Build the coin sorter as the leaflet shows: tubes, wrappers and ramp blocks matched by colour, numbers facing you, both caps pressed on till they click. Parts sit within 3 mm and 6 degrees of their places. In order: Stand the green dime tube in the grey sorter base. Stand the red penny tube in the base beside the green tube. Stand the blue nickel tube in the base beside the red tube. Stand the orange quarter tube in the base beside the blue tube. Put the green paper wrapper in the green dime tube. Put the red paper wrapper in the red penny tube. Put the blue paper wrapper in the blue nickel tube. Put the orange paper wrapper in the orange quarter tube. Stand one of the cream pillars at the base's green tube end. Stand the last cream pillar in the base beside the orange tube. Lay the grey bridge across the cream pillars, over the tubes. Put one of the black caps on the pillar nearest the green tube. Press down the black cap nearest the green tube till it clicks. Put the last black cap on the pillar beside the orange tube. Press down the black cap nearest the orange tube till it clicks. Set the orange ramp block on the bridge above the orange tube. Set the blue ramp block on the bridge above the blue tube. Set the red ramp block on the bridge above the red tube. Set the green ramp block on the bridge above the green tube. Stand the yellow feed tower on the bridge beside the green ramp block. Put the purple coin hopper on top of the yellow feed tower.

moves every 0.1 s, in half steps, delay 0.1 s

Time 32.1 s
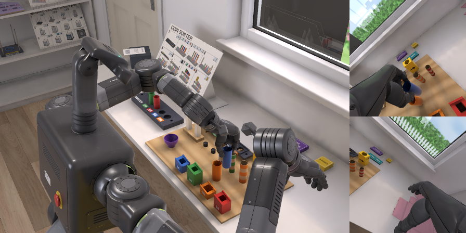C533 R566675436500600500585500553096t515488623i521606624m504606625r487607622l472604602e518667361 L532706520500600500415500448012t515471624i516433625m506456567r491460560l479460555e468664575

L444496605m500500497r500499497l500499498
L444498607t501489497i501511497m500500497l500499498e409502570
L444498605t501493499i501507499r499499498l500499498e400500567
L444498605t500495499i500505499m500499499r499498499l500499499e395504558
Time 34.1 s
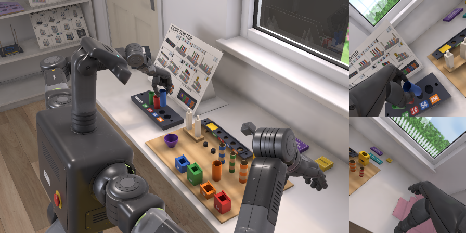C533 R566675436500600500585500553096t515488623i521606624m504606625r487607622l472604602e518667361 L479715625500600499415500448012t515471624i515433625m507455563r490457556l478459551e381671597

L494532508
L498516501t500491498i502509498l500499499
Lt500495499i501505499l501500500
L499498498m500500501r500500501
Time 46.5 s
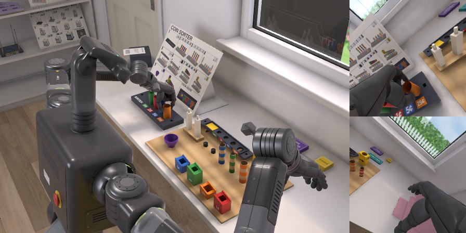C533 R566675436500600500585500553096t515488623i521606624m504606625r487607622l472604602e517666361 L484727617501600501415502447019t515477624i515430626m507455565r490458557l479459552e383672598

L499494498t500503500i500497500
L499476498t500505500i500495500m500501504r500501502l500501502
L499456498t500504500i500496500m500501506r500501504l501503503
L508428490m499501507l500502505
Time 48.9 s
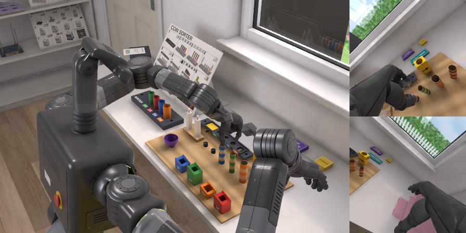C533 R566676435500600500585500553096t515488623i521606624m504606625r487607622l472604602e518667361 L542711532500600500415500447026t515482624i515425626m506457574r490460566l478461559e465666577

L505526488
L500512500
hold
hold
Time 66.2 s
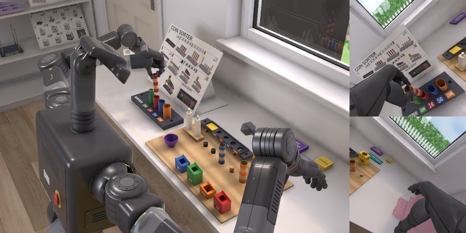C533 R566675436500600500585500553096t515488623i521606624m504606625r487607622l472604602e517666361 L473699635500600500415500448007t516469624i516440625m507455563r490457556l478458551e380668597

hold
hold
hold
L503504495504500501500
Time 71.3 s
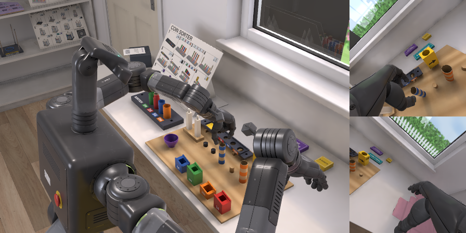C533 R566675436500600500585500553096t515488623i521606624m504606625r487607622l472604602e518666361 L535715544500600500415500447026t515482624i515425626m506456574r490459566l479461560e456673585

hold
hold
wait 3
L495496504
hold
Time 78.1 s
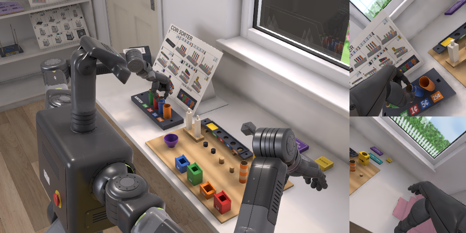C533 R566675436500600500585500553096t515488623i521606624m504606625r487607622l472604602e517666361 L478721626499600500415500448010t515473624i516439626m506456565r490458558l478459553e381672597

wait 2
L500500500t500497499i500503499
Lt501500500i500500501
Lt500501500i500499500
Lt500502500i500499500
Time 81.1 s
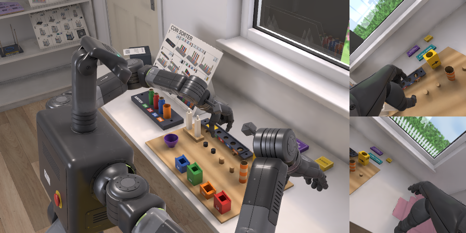C533 R566675436500600500585500553096t515488623i521606624m504606625r487607622l472604602e517666361 L536707540499600500415500448028t515483624i516423626m506457574r490460566l479461560e459670583

L558506409e577500427
L555510414499500498500e569502425
L545518430e553508436
L535526445e538512448
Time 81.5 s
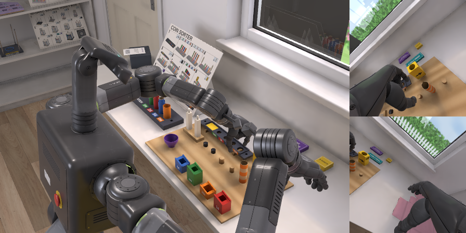C533 R566675436500600500585500553096t515488623i521606624m504606625r487607622l472604602e518666361 L548710522499600500415500447028t515483624i516423626m506457574r490460566l479461560e473670568

L519528470
L507522488
hold
L498502501
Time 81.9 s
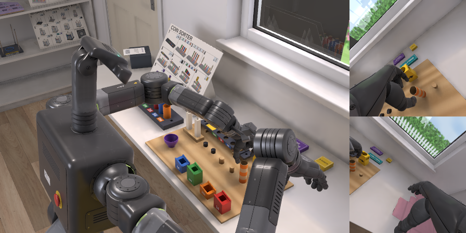C533 R566675436500600500585500553096t515488623i521606624m504606625r487607622l472604602e518666361 L551715518500600500415500447028t515483624i516423626m506457574r490460566l479461560e476673564

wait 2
L496498501
Lt500497500i500503500
L496504501t500495500i500505500
L498512501
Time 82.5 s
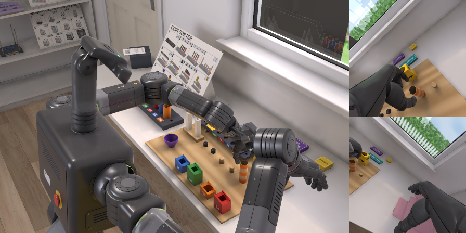C533 R566675436500600500585500553096t515488623i521606624m504606625r487607622l472604602e518666361 L551715518500600500415500447026t516482624i516424626m506457574r490460566l479461560e476673564

L498522501t499495500i499505500
L498524501t499496500i499505500
L496522501t500496500i500505500
L496514501t500496500i500506500
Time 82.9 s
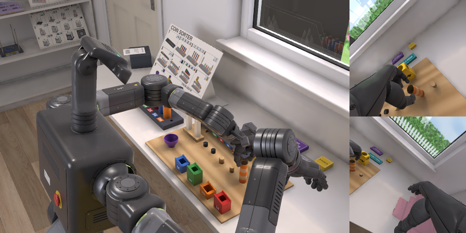C533 R566675436500600500585500553096t515488623i521606624m504606625r487607622l472604602e518666361 L551720518500600500415500448018t515477625i515431626m507457574r490460566l479461560e475676564

L498506501t500495500i500506500
L498502501t500495500i500506500
Lt500499499i500503499
L498496501t500494498i501507498m500500499r500500499l500500499
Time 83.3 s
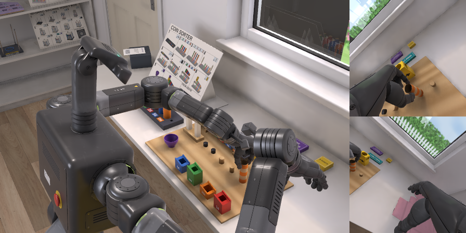C533 R566675436500600500585500553096t515488623i521606624m504606625r487607622l472604602e518666361 L551722518500600500415500447013t515474625i515435626m507457574r490460566l479461560e475677564

L498480501t501489497i502511497m500500497r500500497l500500497
L496456501t501486496i502512496l501500497
L489430511m500500497r500500497e497460511
L480414526i501512496m500500497r500500497l501499497e487450522
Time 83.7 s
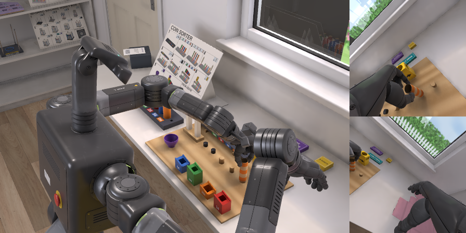C533 R566675436500600500585500553096t515488623i521606624m504606625r487607622l472604602e518666361 L551716518500600500415500447011t515473624i515437625m507456571r490460563l479461557e475673565

L466412549t501487497m500500497
L452424567m500500497r500500497l500500498
L441446580m500500497r500500497l500500498
L438462585
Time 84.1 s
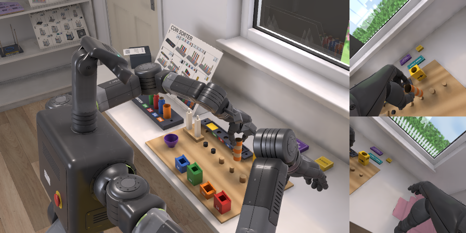C533 R566675436500600500585500553096t515488623i521606624m504606625r487607622l472604602e518666361 L543700529500600500415500447011t515472624i515436625m507456567r490460560l479461554e467666576

L436472592m500500497r500499498l500499498e425490566
L436478592e421492561
L434480593e414496559
L435482590i502513497m500499498r500499499l500499499e414502550
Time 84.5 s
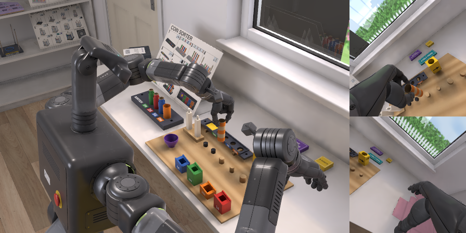C533 R566675436500600500585500553096t515488623i521606624m504606625r487607622l472604602e518666361 L529694550500600500415500447011t515472624i515436625m507456564r490459558l479460552e450665589

L434482593e409500546
L434482593
L435482595i502513496r499499499
L436482592
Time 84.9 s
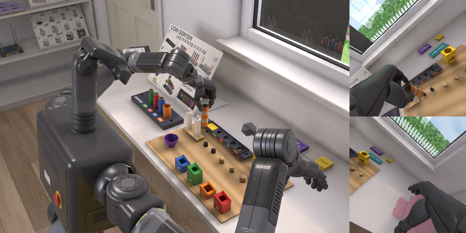C533 R566675436500600500585500553096t515488623i521606624m504606625r487607622l472604602e518667361 L517691567500600500415500448011t515472624i515436626m507455562r490459557l478459551e430665598

L434482593
L434482593
L434482593e411498508
L436484592e416496502
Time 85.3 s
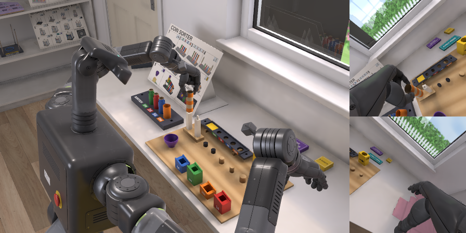C533 R566675436500600500585500553096t515488623i521606624m504606625r487607622l472604602e518667361 L504688587500600500415500448011t515472624i515437626m507455562r490458556l478459551e411666601

L435488595e417496498
L434498593e422502494
L437516588e429514492
L446536575e437516490
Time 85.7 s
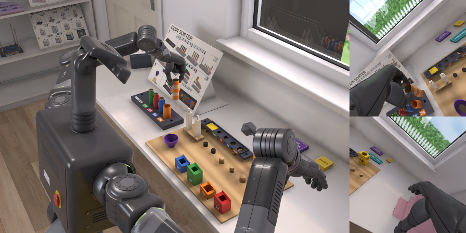C533 R566675436500600500585500553096t515488623i521606624m504606625r487607622l472604602e517666361 L491687606500600500415500448011t515472624i515437626m507455562r490458556l478459551e395667601

L461554554
L477556531
L491548513
L497532503
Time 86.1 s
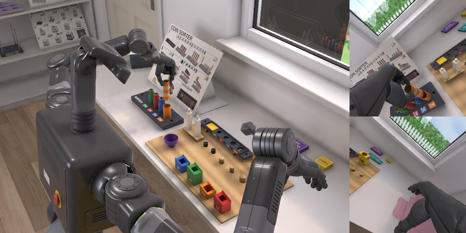C533 R566675436500600500585500553096t515488623i521606624m504606625r487607622l472604602e517666361 L484698616500600500415500448011t515472624i515437626m507455562r490458556l478459551e387670599

hold
hold
L499498498
hold
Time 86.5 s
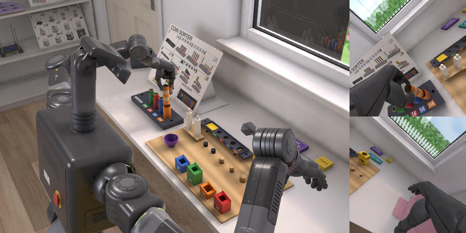C533 R566675436500600500585500553096t515488623i521606624m504606625r487607622l472604602e517666361 L484701616500600500415500447011t515472624i515437626m507455562r490458556l478459551e387670599

hold
L499504498503500497500
L499510496
L499512496503500497500
L499512498
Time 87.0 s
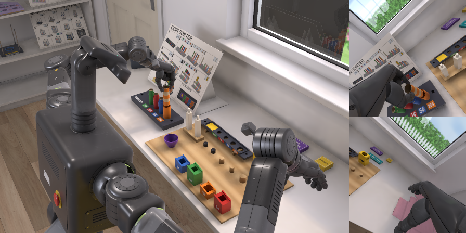C533 R566675436500600500585500553096t515488623i521606624m504606625r487607622l472604602e517666361 L484703616502600502415502448011t515472624i515437626m507455562r490458556l478459551e385670598

L498512501
L498514501
L500526500
L499542498
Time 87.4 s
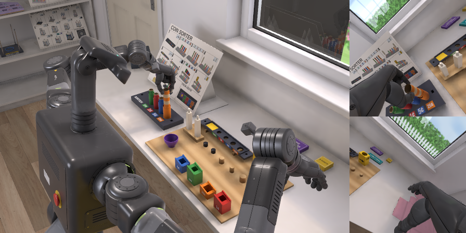C533 R566675436500600500585500553096t515488623i521606624m504606625r487607622l472604602e517666361 L484707616502600502415503447011t515472624i515437626m507455562r490458556l478459551e385671598

L499556498
L498560501
L498550501
L498534501
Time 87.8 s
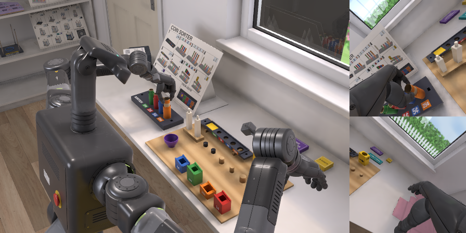C533 R566675436500600500585500553096t515488623i521606624m504606625r487607622l472604602e517666361 L484718616502600502415503448011t515472624i515437626m507455562r490458556l478459551e384673598

L500516500
L499504498
hold
hold
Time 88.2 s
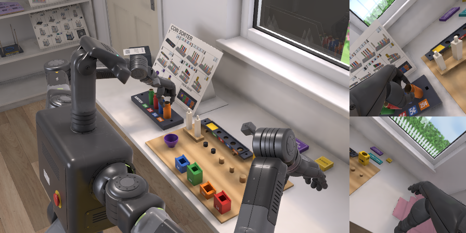C533 R566675436500600500585500553096t515488623i521606624m504606625r487607622l472604602e517666361 L484721616502600502415503448011t515472624i515437626m507455562r490458556l478459551e384674598

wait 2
Lt502491498i502510497r500499499
L500500500t500497499i500503499
Lt500501500i500499500r500501500
Lt500501500i500499500r500501500
Lt500502500i500498500
L498496501t500502500i500498500
L498480501t500506500i500493500m500500502r500500502l500501501
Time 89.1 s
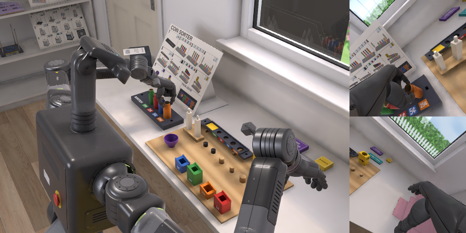C533 R566675436500600500585500553096t515488623i521606624m504606625r487607622l472604602e517666361 L485721616502600502415503448015t515475624i515434626m507455562r490459556l478459551e384674598

L501462498t500508500i500491500m500501506r500501504l501502503
L515446486t500505500m500502507l500502505
L529440471499500502500m499501507r500501506
L548446454m499500506l500500502e556490514
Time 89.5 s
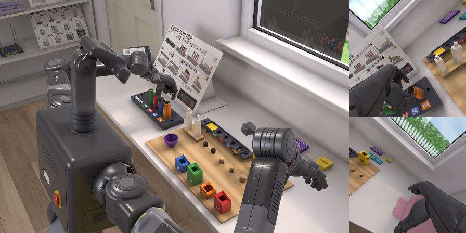C533 R566675436500600500585500553096t515488623i521606624m504606625r487607622l472604602e517666361 L486713614502600502415503448025t515481624i515425626m507457569r490460560l478461555e387673599

L562458439499500502500r500500504l501500502
L569470433498500501500r500500502
L565482435496500501500r500500502l501500502
L555496443m500500501l500500502
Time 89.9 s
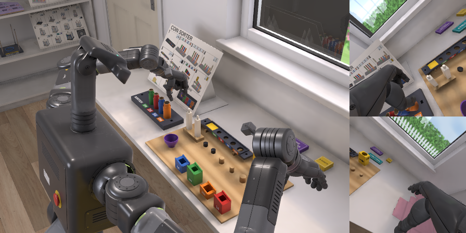C533 R566675436500600500585500553096t515488623i521606624m504606625r487607622l472604602e517666361 L499705602501600501415501447026t515482624i515424626m506457573r490460565l479461557e403672601

L542506457
L524514475
L508516490
L499510498
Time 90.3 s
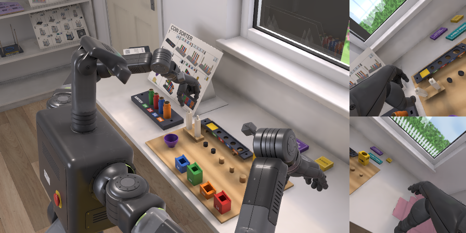C533 R566675436500600500585500553096t515488623i521606624m504606625r487607622l472604602e517666361 L507707594500600500415500447026t515481624i515424626m506457574r490460566l478461559e410674601

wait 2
L498498499
hold
L498504499500502500500t500496501i500506500
L498514499500508500500
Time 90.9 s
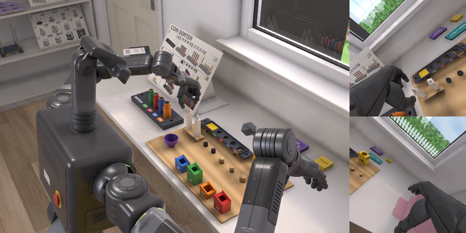C533 R566675436500600500585500553096t515488623i521606624m504606625r487607622l472604602e517666361 L507708594500600500415500448025t515481624i515424626m506457574r490460566l478461559e410674601

L498524499502508501500t500495500i500506500
L498532501t500494500i500506500
L498538501500502500500t500494500i500506500e494506500
L498538501t500495500i500506500
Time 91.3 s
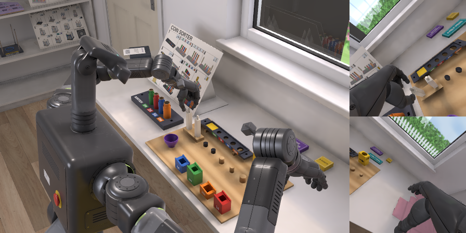C533 R566675436500600500585500553096t515488623i521606624m504606625r487607622l472604602e517666361 L507714594499600501413500451015t515475625i515432626m506457574r490460566l478461559e409676601

L498530501t500495500i500507500
L498522499t500495500i500507500
L498514499t500495500i501507500
Lt500498499i500503499
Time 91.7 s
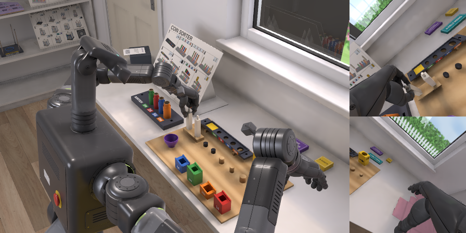C533 R566675436500600500585500553096t515488623i521606624m504606625r487607622l472604602e517666361 L507720594500600500413500451007t515470625i515439626m506457574r490460566l478461559e408677601

Lt501487496i502513495m500500498r500500499l501500499
Lt502475490i504524489m500500497r500500497l501500498
Lt504468486i506530485l501500497
Lm500500497r500500497
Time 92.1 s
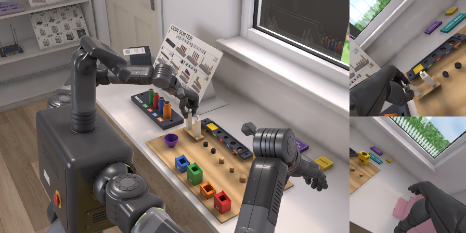C533 R566675436500600500585500553096t515488623i521606624m504606625r487607622l472604602e517666361 L507721594500600500413500451004t515468624i518441626m506457572r490460564l479461558e408677601

L498488501t504470487m500500497r500500497l501500497
L498470501m500500497r500500497
L495444504m500500497r500500497l500499498
L490420509m500500497r500500497l500499498
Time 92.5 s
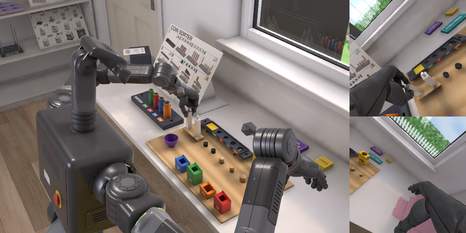C533 R566675436500600500585500553096t515488623i521606624m504606625r487607622l472604602e517666361 L507717594500600500413500451004t515468624i516441625m506457569r490460561l479461554e409676601

L480410524
L463418547500498500500t505470487m500500497r500499498l500499498
L448436568
L439456579
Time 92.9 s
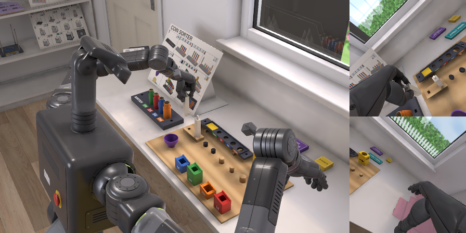C533 R566675436500600500585500553096t515488623i521606624m504606625r487607622l472604602e517666361 L500699603500600500413500451004t515468624i516441625m506456565r490460558l479459552e403671601

L434472584500498500500m500499498r500499499l500499499
L433484587e440490492
L433492587e444490491
L433494587500498500500r499499499
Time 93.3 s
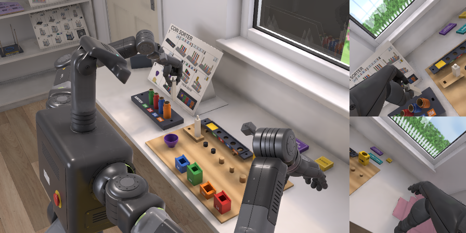C533 R566675436500600500585500553096t515488623i521606624m504606625r487607622l472604602e517666361 L488696619500600500413500450004t515468624i516441625m506455563r490459557l478458551e391669600

L433494587
L433492589500498500500
L434494586
L433496587
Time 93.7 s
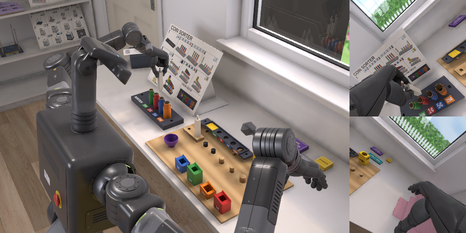C533 R566675436500600500585500553096t515488623i521606624m504606625r487607622l472604602e518667361 L475695637500600500414500449004t515468624i516441625m506455563r490458556l478458551e384669598

L434504584500498500500
L434514584
L439530581502498499500
L449548570
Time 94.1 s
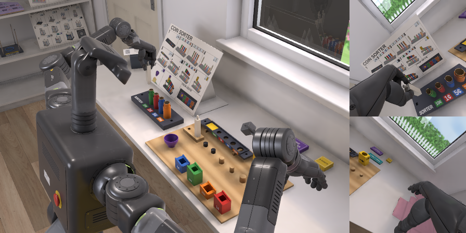C533 R566675436500600500585500553096t515488623i521606624m504606625r487607622l472604602e518667361 L461697655500600499415500448004t515468624i516441625m506455563r490458556l478458551e382669598

L462562550
L476566527
L491554511
L496538501
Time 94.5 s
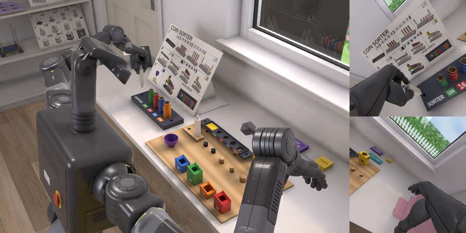C533 R566675436500600500585500553096t515488623i521606624m504606625r487607622l472604602e518667361 L454710665500600500415500448004t515468624i516441625m506455563r490458556l478458551e381672597

L499520498
hold
hold
hold
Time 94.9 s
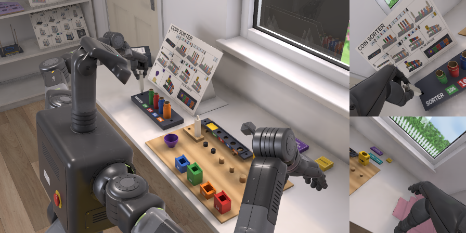C533 R566675436500600500585500553096t515488623i521606624m504606625r487607622l472604602e518667361 L454714665500600500415500448004t515468624i516441625m506455563r490458556l478458551e381672597

L499500498498494501500
L499504498498490499500
L501506498499492498500
L499506498t506470487r500499499
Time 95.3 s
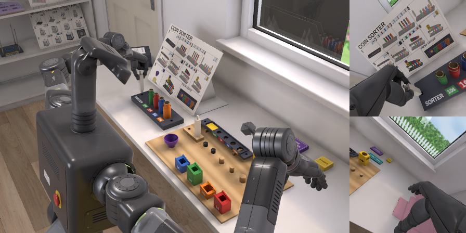C533 R566675436500600500585500553096t515488623i521606624m504606625r487607622l472604602e518667361 L454715665501600499417500444004t515468624i516441625m506455563r490458556l478458551e380672597

L499506498
L499508498
L499510498
L499508498
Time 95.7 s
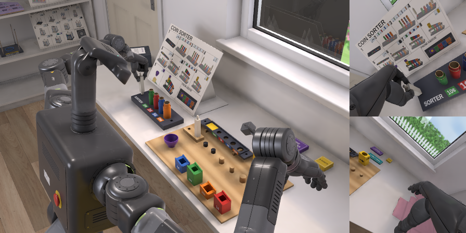C533 R566675436500600500585500553096t515488623i521606624m504606625r487607622l472604602e518667361 L454717665501600499417500444004t516468624i516441625m506455563r490457556l478458551e380673597

L500504500
hold
hold
L499498498
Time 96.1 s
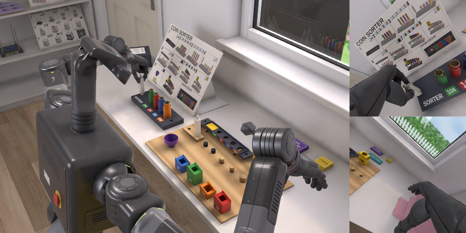C533 R566675436500600500585500553096t515488623i521606624m504606625r487607622l472604602e518667361 L454718665501600499417500444004t516468624i516441625m506455563r490457556l478458551e380673597

hold
L499502498t502484495i503516494
L499512498t501500500i500501500
L499514498t500501500i500499500
Lt500501500i499499500
Lt500501499i499498499
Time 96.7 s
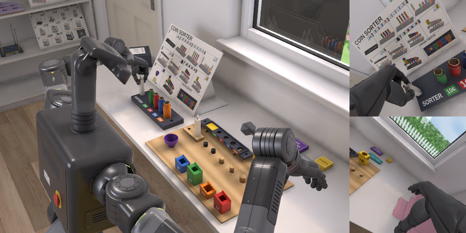C533 R566675436500600500585500553096t515488623i521606624m504606625r487607622l472604602e518667361 L454720665501600499417500444008t516470625i516439626m506455563r490457556l478458551e380673597

Lt500502500i499498500
L500488500t500508500i500491500m500500502r500501504l500501503e502492501
L500470500t499512500i500486500m500501507
L501442498t499509500m500500506r500502507l501502506
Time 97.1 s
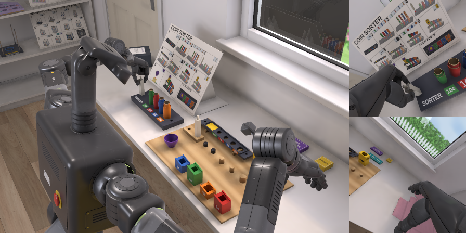C533 R566675436500600500585500553096t515488623i521606624m504606625r487607622l472604602e517666361 L455719665501600499417500444015t516475624i515434626m506455564r490458558l478459552e380672597

L501418496m500500506l500501504
L509404487i500499500m500500505r500500503l500500503
L518410474r500500502l500500502
L530432457r500500502
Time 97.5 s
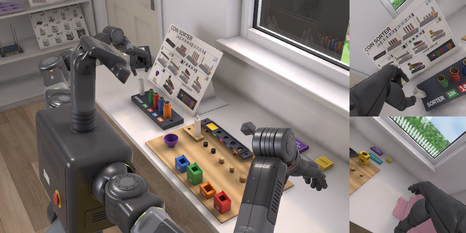C533 R566675436500600500585500553096t515488623i521606624m504606625r487607622l472604602e517666361 L456703663501600500417501444026t515482624i515425625m506456572r490459563l478460557e381669597

L542458441500502500500m500500501
L554482425r500500502l501500501
L562498415498502501500
L565506410498502501500
